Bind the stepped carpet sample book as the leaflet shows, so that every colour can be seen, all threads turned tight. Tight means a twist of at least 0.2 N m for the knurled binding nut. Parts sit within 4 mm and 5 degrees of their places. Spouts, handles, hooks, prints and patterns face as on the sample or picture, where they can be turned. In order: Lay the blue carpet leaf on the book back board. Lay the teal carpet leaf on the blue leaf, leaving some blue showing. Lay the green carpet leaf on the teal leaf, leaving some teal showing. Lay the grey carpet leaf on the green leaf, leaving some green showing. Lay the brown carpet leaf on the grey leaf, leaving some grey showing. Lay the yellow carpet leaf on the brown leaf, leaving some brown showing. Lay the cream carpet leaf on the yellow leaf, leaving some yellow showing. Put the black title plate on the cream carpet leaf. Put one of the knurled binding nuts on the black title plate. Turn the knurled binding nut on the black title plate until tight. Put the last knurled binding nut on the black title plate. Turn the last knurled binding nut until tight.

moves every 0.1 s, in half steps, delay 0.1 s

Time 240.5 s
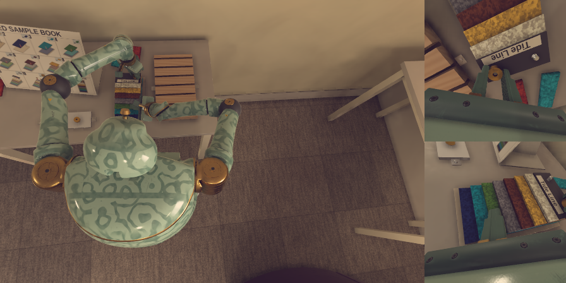C573 R430767369425557533509459591000e540718347 L430762405500600500419500559024e382697352

L500500500502598501500
L500500500502602501500
L500500500502602501500
L500500500503602499500
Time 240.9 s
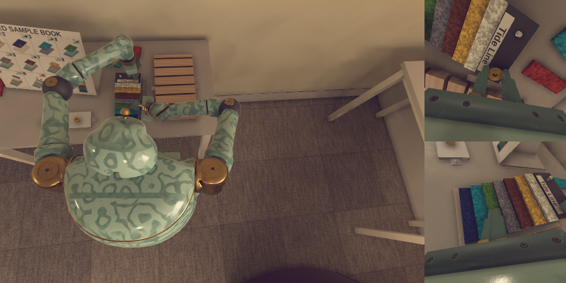C573 R430767369425557533509459591000e540718347 L430762405500600499479501598024e382700352

L500500500503602499500
L498500499503602499500
L500500500503602499500
L500500500503602499500
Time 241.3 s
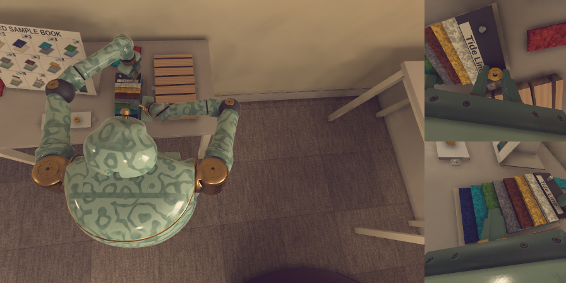C573 R430767369425557533509459591000e540718347 L430762405500600499552501585024e382704352

L500500500503602499500e497510497
L500500500503602499500
L498500499503602499500
L498500499503604499500
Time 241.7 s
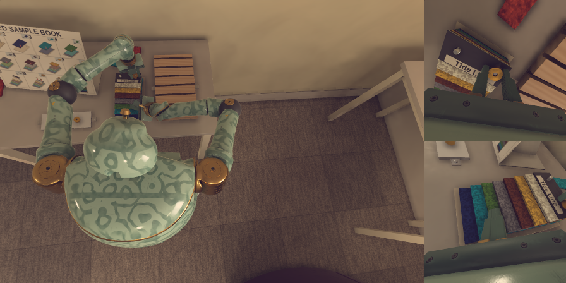C573 R430767370425557533509459591000e540718348 L430762405499600499596501527024e383707352

L498500499503604499500
L498500499503604499500
L498500499503602499500
L498500499503596499500
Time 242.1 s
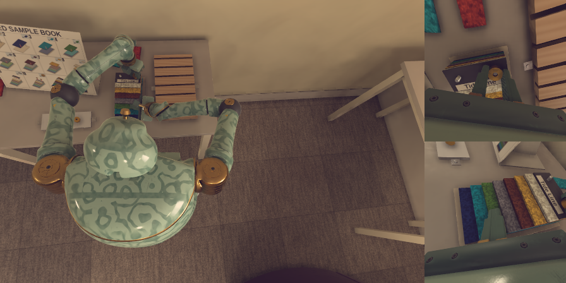C573 R430767370425557533509459591000e540718348 L430762405500600500588500453024e383710351

L498500499502562501500
L498500499500524500500
hold
hold
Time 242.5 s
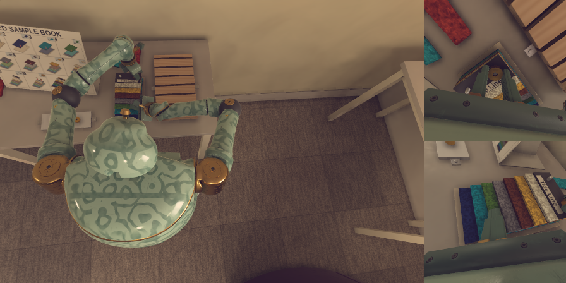C573 R430767370425557533509459591000e540718348 L430762405500600500566500425025e384712350

L498500499500514500500
L498500499500530500500
L498500499500546500500
L499500502502554501500
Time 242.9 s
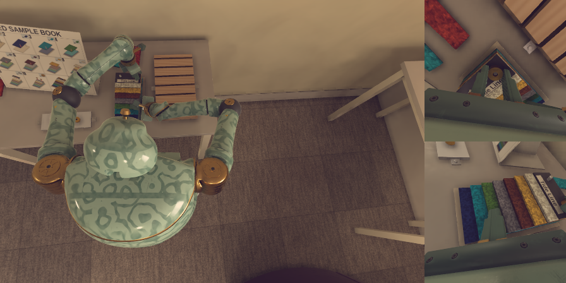C573 R430767370425557533509459591000e540718348 L430762405500600500555500416026e384713350

L499500502502536501500
hold
L498500499500502500500
hold
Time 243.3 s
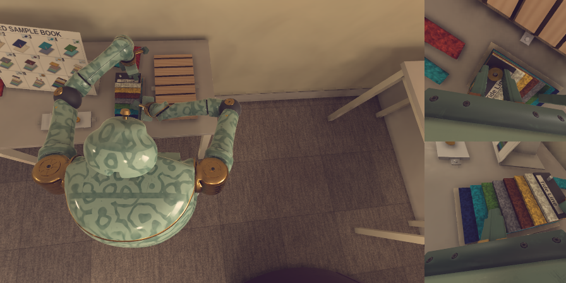C573 R430767370425557533509459591000e540718348 L431762405500600500536500407026e384714350

L498500499500500500518
hold
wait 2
L500496500
L500490500
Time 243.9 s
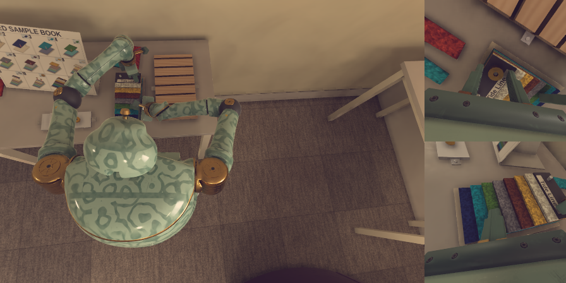C573 R430767370425557533509459591000e540718348 L430762405500600500535500406044e384714350

L499480497
L492464491500496500500
L482450484500490500500
L460446466500480500500
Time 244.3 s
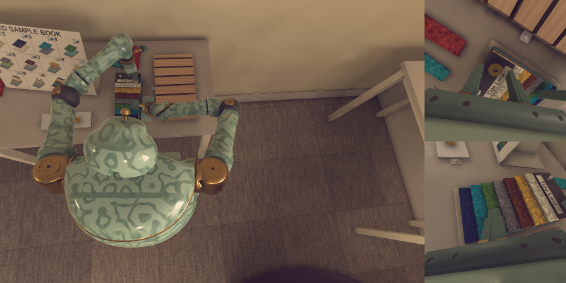C573 R430767370425557533509459591000e540718348 L430758404500600500537500407044e382712350

L441452448498472499500
L430460438498466499500
L426470436497464501500
L426482436497464501500
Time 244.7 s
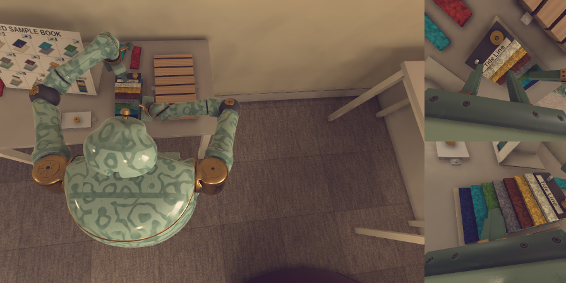C573 R430767370425557533509459591000e540718348 L418747395500600501554501416044e366705346

L426490436498464499500
L426496434498464499500
L426504434497462501500
L426512434497462501500
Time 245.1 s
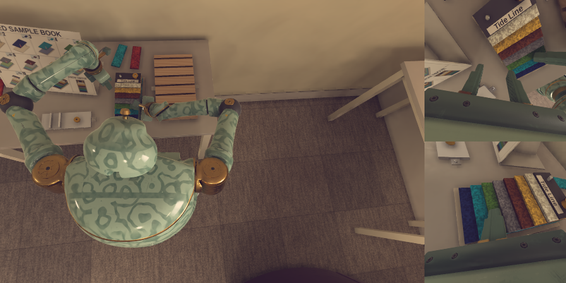C573 R430767370425557533509459591000e540718348 L402745381500600501574501433044e348702335

L426520436498464499500
L426528436498464499500
L427534439498464499500
L431542440498464499500
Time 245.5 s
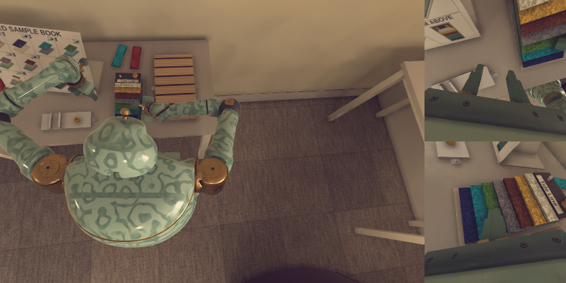C573 R430767370425557533509459591000e540718348 L387749367500600501590500456044e333701319

L433548441497464501500
L437554446497466501500
L444558453500470500500
L460552466500478500500
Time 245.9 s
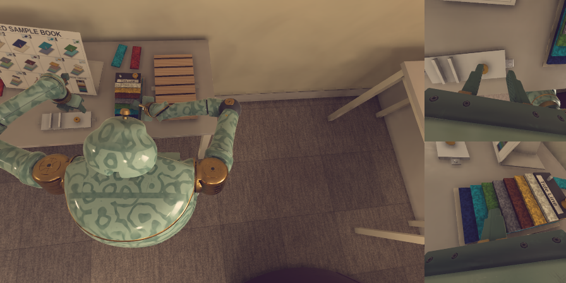C573 R430767369425557533509459591000e540718348 L372759355500600500598500481044e324701301

L477540480500488500500
L490522491500494500500
L497508497
L502504501
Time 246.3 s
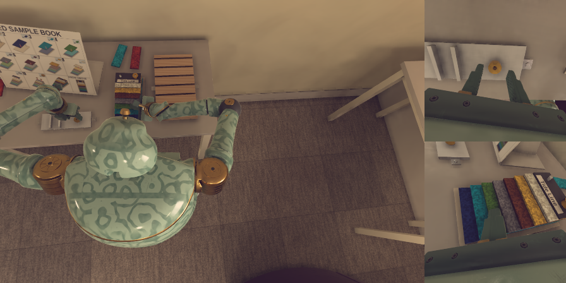C573 R430767369425557533509459591000e540718348 L366768350500600500600500493044e322700293

hold
hold
hold
L498510499
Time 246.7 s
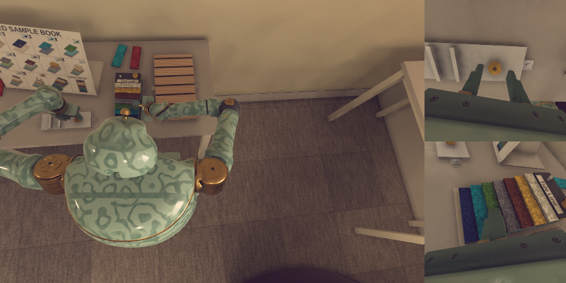C573 R430767369425557533509459591000e540718348 L366769350500600500600500493044e322701294

L498522499
L498526499
L498522499
L498512499
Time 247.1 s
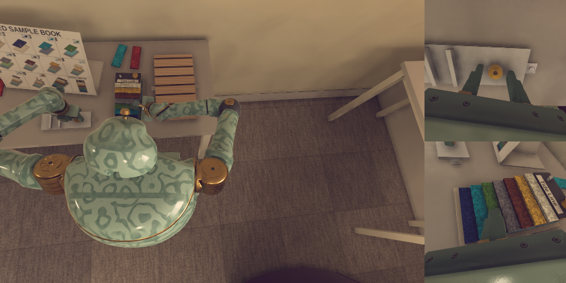C573 R430767369425557533509459591000e540718348 L366773350500600500600500492044e322702294

hold
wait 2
L501500498
L501500498500500500460
L500500500500500500460
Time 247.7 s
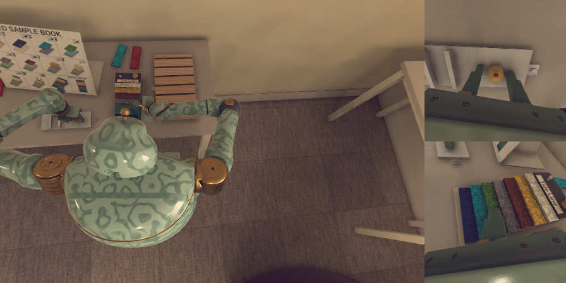C573 R430767369425557533509459591000e540718348 L366774349500600500600500492043e322702294

L500498500500500500471
hold
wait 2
L502490501
L505472504500498500500
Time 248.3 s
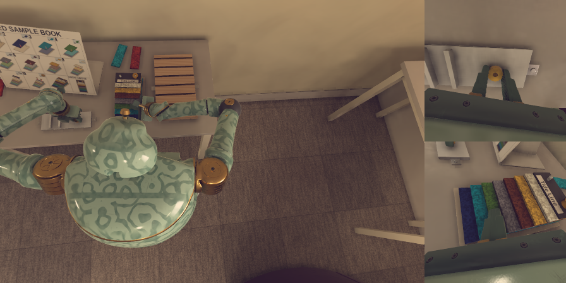C573 R430767369425557533509459591000e540718348 L366774350500600500600500492024e322702294

L516452516500492500500
L529438533500484500500e511494539
L544434546498478499500
L552436554498474499500
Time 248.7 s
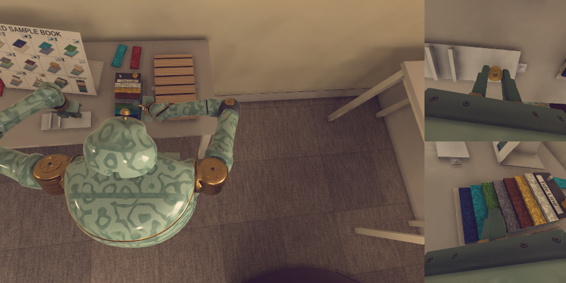C573 R430767369425557534509459591000e540718348 L369765353500600500600500499024e323701298

L559442559500474500500
L562446562500472500500
L563454564500470500500
L567462568500470500500
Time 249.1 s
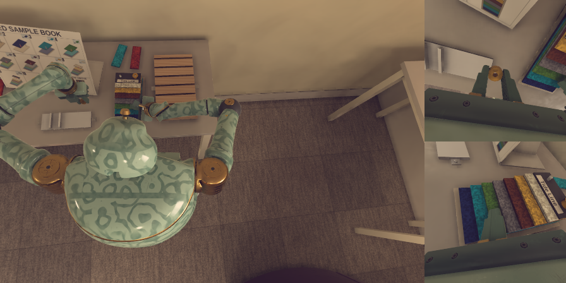C573 R430767369425557533509459591000e540718348 L381752366500600500598500519024e331700315

L568472568500470500500
L570482571500470500500
L569494573502470501500
L569506573503470499500
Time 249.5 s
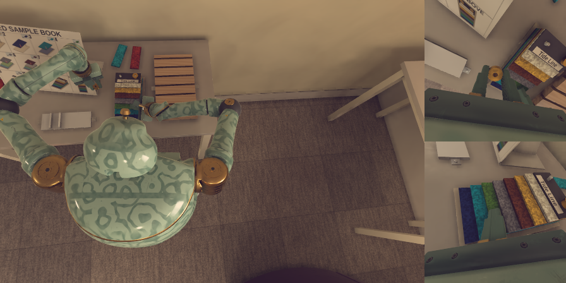C573 R430767369425557533509459591000e540718348 L396746382500600499591501541024e344697333

L566520569503470499500
L561532564502472501500
L549538549502478501500
L532538531503486499500
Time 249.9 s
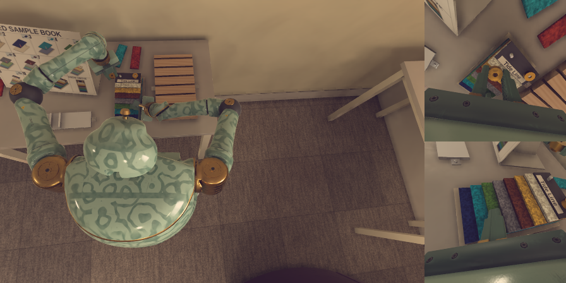C573 R430767369425557533509459591000e540718348 L410749397499600499580501560024e361698345

L513530517
L503516505501498498500
L500506500
hold
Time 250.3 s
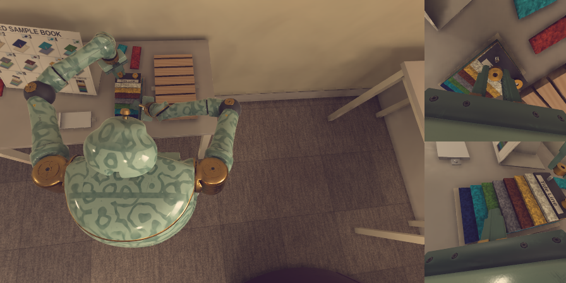C573 R430767369425557533509459591000e540718348 L415755401500600500576500565024e367702347

L500502500
hold
hold
hold
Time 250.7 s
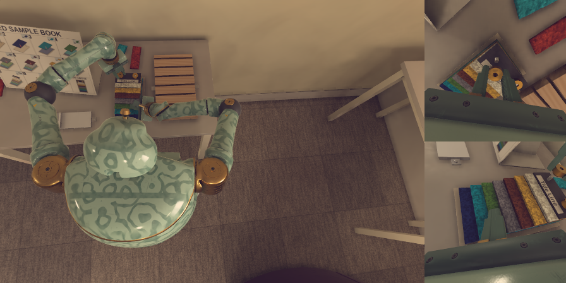C573 R430767369425557533509459591000e540718348 L415756402500600500576500565024e367702347

L494504504
L488510511
L490512512
L493512508
L497510503
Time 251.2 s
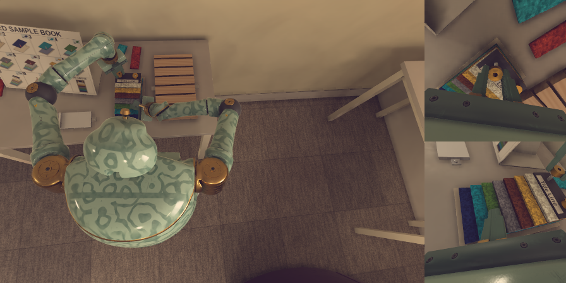C573 R430767369425557533509459591000e540718348 L413758403500600499576500565024e368703347

L497508501
L500508500
L501508498
L501508498
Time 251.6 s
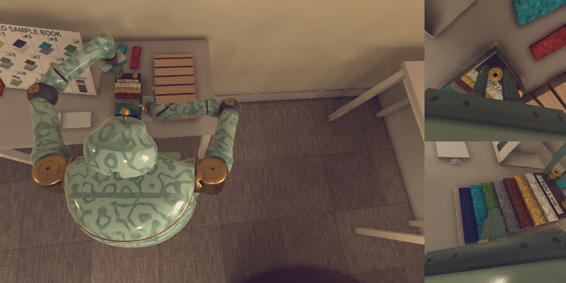C573 R430767369425557533509459591000e540718348 L412760404500600500576500565024e368704347

L501506498
hold
hold
L501504498500520500500
